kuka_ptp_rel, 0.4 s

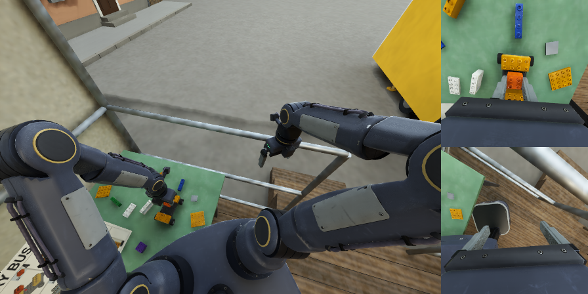R joints 20 -8 2 122 -21 61 -8, 291 -341 295, 0 0 -100, 0 -100 0, 110. L joints -17 46 -6 122 -45 22 20, 361 120 79, 0 0 -100, -59 -81 0, 31. Torso joints 537. Base. Camera 43 -26 804, 58 -21 -79, -34 -94 0

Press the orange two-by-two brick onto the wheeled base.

L: PTP_REL {A1 -0.42, A2 1.23, A3 -0.89, A4 -0.18, A5 -0.35, A6 -1.18, A7 0.93}
L: GRIP(0.1)
